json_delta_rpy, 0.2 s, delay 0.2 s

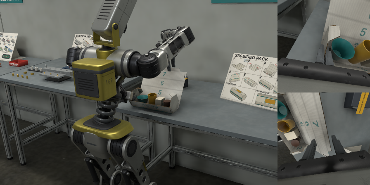R 575 -44 1024, 20 0 -98, 98 1 20, 46. L 410 137 856, 88 1 -47, 1 -100 0, 1. Base. Camera -1103 -960 1545, 77 54 -33, 55 -83 -6

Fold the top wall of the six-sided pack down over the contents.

{"right": {"position": {"x": 0.2, "y": 0.4, "z": 0.0}}, "left": {"grip": 0.00}}
